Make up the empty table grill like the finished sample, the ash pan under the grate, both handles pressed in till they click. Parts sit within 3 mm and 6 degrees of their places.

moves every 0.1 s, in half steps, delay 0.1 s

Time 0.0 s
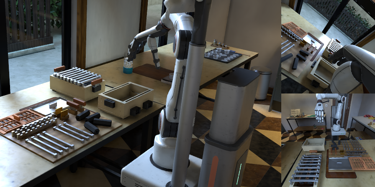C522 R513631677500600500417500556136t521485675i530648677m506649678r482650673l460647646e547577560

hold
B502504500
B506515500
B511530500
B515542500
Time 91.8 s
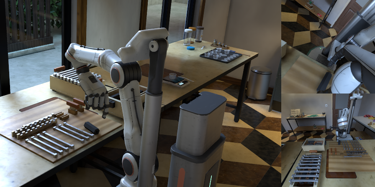C522 R458692651497600505573506431061t521510677i521623678m509562605r486557594l469555585e494616585

R485536472497516503500
R492522485
R500506494499502501500
R501500499
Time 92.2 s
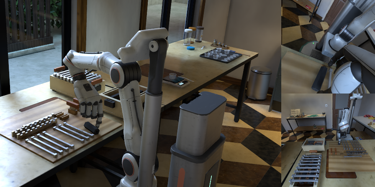C522 R455698646497600505565506424061t521510677i521623678m509562605r486557594l469555585e494616584

hold
R501502499t500498500i500502500
R503516500
R504530501
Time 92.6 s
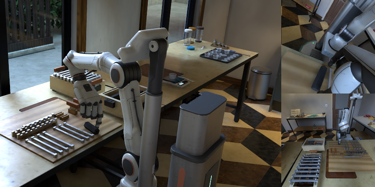C522 R455699646497600505565506424062t521509677i521624678m509562605r486557594l469555585e494616584

R504536501
R501530499
R501516499
hold
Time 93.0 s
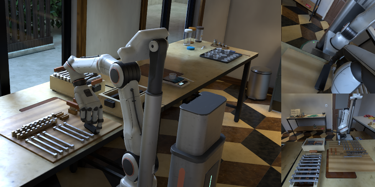C522 R455706646497600504565505424064t521508677i521625678m509562605r486557594l469555585e493617586

hold
hold
Rt500503500i500497500
Rt500508500i500491500
Rt500512500i500488500
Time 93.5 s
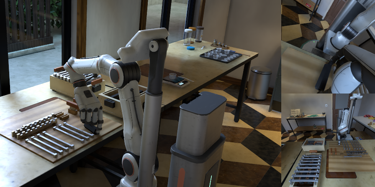C522 R455706646497600504565506424061t521510677i521623678m509562605r486557594l469555585e493617585

Rt500499500i500499500
Rt501504500i501496500m500500499r500500499l501501499
Rt501510500i501490500m500499495r500500496l501501496
Rt501515499i501486499
Rm500500495r500500496l501501496
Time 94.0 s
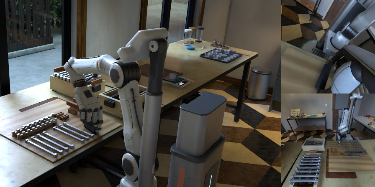C522 R455706646497600504565506424055t521513677i521618678m509561602r486557591l470556582e493617585

Rt500516499i501484499m500500495r500500496l501501496
Rr500500496
Rm500500496r500501496l500501497
R501494499t501516499m500500496r500501496l500501497
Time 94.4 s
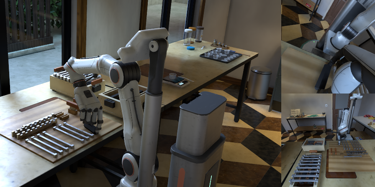C522 R455706646497600504565506424054t521514677i521618678m509561596r486557586l470557578e493617585

R501474501500498500500
R504450507500494500500m500501496r500501496l500501497
R512438519500484500500
R521436533500474500500
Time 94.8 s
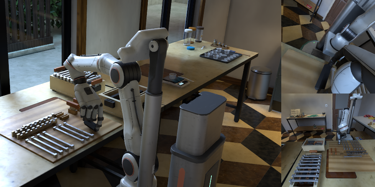C522 R456699647496600504568506427054t521514677i521618678m509562592r486558582l469559574e494616584

R527444541500466500500m500502498r499502498l500501498
R530456547500462500500
R530464550500462497500
R529468548500462497500
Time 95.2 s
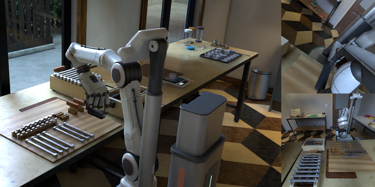C522 R462687656494600503584506446056t521514677i521618678m509564589r486560580l469560572e495616585

R529474546501462499500
R530476547503462500500
R529478548503462500500
R530478550501462499500
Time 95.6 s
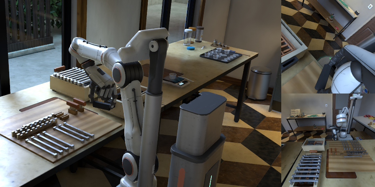C522 R468682666494600501596506472056t521514677i521618678m509564589r486560580l469560572e496616585

R529480548501462499500
R530482547503462500500
R530484547504462498500
R530484547503462500500
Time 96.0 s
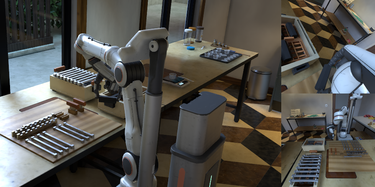C522 R474678677494600499600506501056t521514677i521618678m509564589r486560580l469560572e498615584

R529486548503462500500
R529488548504462501500
R529490546504462501500
R529490546504462501500
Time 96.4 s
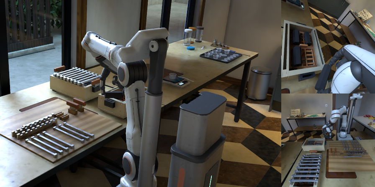C522 R480676687495600497595506529056t521514677i521618678m509564589r486560580l469560572e501614583

R529492548503462500500
R529496548503462500500
R529498548504462501500
R529500546504462501500
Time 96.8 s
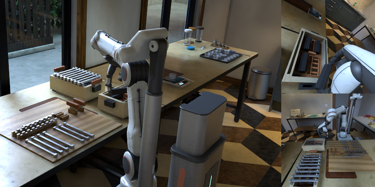C522 R487675698496600496583506555056t521514677i521618678m509564589r486560580l469560572e504614582

R529504546504462501500
R527512544504464501500
R523522537504470501500
R518534528504478501500
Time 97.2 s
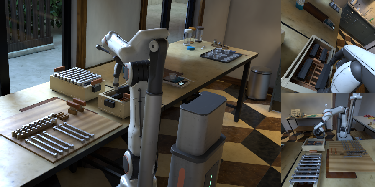C522 R493677707497600495565506576056t521514677i521618678m509564589r486560580l469560572e507614583

R510540515503488500500
R503540503
R499526499
hold
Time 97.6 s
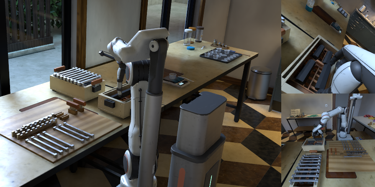C522 R495685710498600495558505581056t521514677i521618678m509564589r486560580l469560572e507614584

R501498499501500501500
hold
hold
R501498501
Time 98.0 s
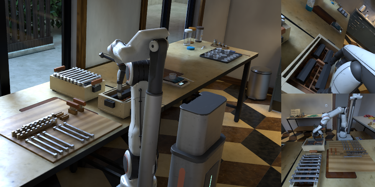C522 R495686710497600496558505581056t521514677i521618678m509564589r486560580l469560572e507614583

R501502501
R501516501
R501526499
R501528499
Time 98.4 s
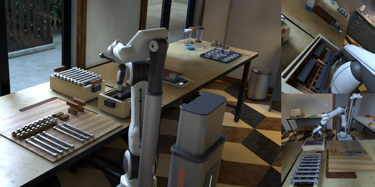C522 R495688711497600496558505581056t521514677i521618678m509564589r486560580l469560572e507614584

R500522497
R500518497
R499510499
R500504500
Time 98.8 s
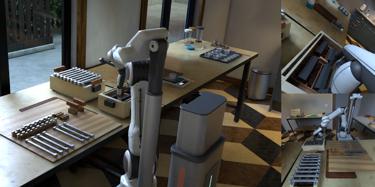C522 R495693711497600496558505581056t521514677i521618678m509564589r486560580l469560572e507614584

hold
hold
hold
R500500497t501508500i500492500
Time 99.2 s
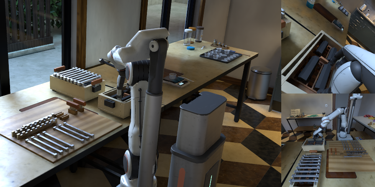C522 R495694711497600496558505581056t521514677i521618678m509564589r486560580l469560572e507614585

Rt500499500i500499500
Ri500501500
R501498499t500498500i500501500
Rt500498500i500502500
R500496500t500497500i500502500
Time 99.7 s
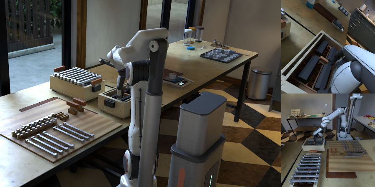C522 R495694711497600496558505581059t521512677i521620678m509564589r486560580l469560572e507614584

R500492500t500497500i501503500
R500486500t500497500
R501468499t500497500i500501500
R500448497
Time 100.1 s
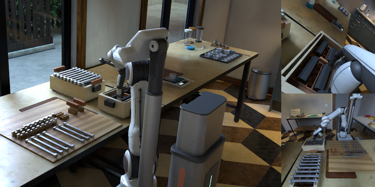C522 R495692711497600496558505581063t521510677i522623678m509564589r486560580l469560572e507614584

R496438496t500501500m500499503r501499502l500499502
R488442492t500501500m500499508r501499505l500498505
R478458485m500499508r501499505l501495506
R472478480t500501500m500500509r500498509l500499505
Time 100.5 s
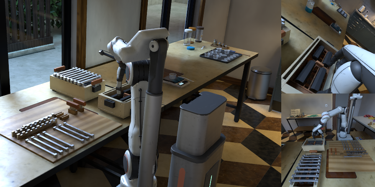C522 R493680710497600496558505581062t521509677i521623678m509563595r487559583l468558575e507614583

R480492487m500499508r499498507l501500502
R493498493m500499507r499499506l501500502
Rl501500503
Rr500500503l500500504
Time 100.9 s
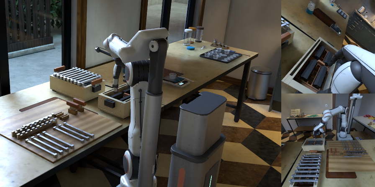C522 R490678708497600496558505581061t521510677i521623678m509562604r486557591l469556580e507613582

Rl500500502
Rt500497500i501504501m499500506l501499501
Rt500490501i505513502m498502529
Rt500481500i508516501m498530559l501499501
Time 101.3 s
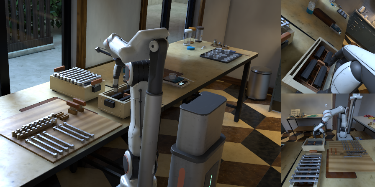C522 R490678708497600496558505581064t521508677i522626679m509561609r486557594l470556583e507613582

Rt500480499i508514500m500576563l500499502
Rt500485498i507512498m502574540l500500502
Ri505509498m502549511
Rm501523499
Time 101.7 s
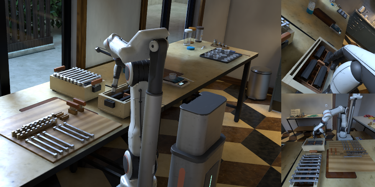C522 R490678708497600496558505581132t521486676i532645678m508634679r486557594l470555584e507613582

hold
Rm500507500
Rt500506501i500498500m500497500
R487498491500494500500t500512502i500493501m500490501
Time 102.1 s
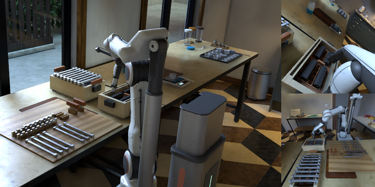C522 R490678708497600496558505581136t521485675i534647677m509649678r486557594l470555585e507613582

R468498479500488500500t500516501i500489500m500488500
R449500464503478500500t500513500m500488500
R433504454504470501500t500510500m500488500
R423506448504466501500t500511500i500495499m500488500
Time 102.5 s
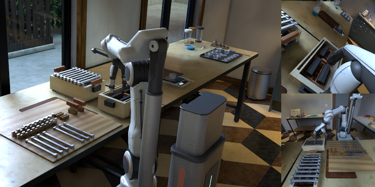C522 R482679703498600497548504588110t521503677i534634678m509634678r486557594l470555585e508612575

R420508445501466501500t500513500i500489500m500488500
R419508444501464501500t500511500i500488500m500488500
R419508444503464503500t500510500i500488500m500488500
R420508445503464503500t500509500i500488500m500488500
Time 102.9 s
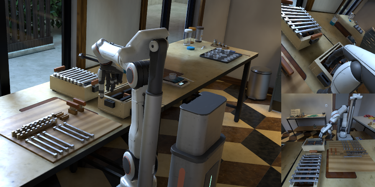C522 R464680691499600498523502597083t521516677i534623678m509619678r486557594l470555585e510610566

R422510446503464503500t500509500i500488500m500488500
R422510446502466504500t500508500i500488500m500488500
R420510445502466504500t500509500i500488500m500488500
R417510445503464503500t500509500i500488500m500488500
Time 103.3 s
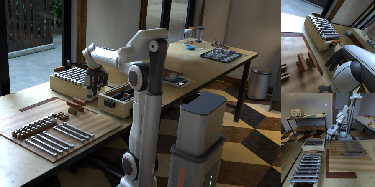C522 R446683680498600501497499600057t521527677i534608678m509603678r486557594l470555585e512610561

R419510446503464503500t500510500i500488500m500488500
R420510445502464504500t500510500i500488500m500488500
R422512446500464503500t500511500i500487500m500495500
R420514448500464503500t500511500i500493500m500494500
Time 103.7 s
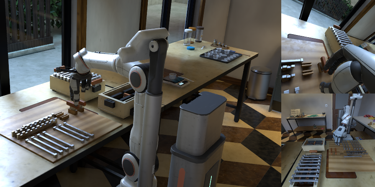C522 R428685668498600502470497595030t521539677i534592678m509588678r486557594l470555585e512610560

R419514446502464504500t500504500i500494500
R419514446503464503500t500505500
R422514446503464503500t500503499i500497499m500498499
R419516446502464504500t500501500i500499500m500500499
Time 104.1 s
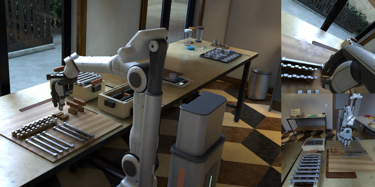C522 R410689657497600504445495583015t522547677i534584678m509584678r486557594l470555585e510610562

R420518448502464504500t500501500
R425520449500466503500m500501500
R432522456500468503500
R448524465500476503500
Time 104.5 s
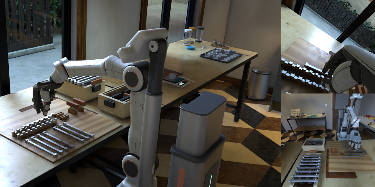C522 R393693646496600505425494566014t522549677i534584678m509584677r486557594l470555585e504611565

R467526477500486503500
R483516489499492504500
hold
R501498501500500503500
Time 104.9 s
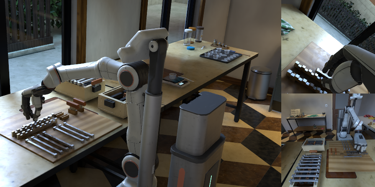C522 R386698642495600505419493558013t522549677i534584678m509584677r486557594l470555585e502611567

hold
hold
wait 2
R503500500
hold
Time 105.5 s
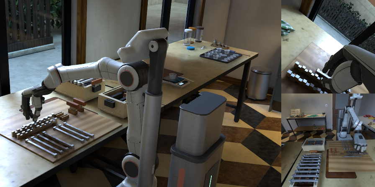C522 R386698642494600505419492558013t522549677i534584678m509584677r486557594l470555585e502611566

hold
hold
R501516501
R501534501
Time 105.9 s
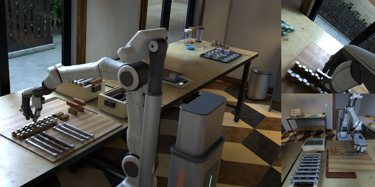C522 R386699642494600505419492558013t522549677i534584678m509584677r486557594l470555585e502611567

R501540501
R503532500
R503518500
hold
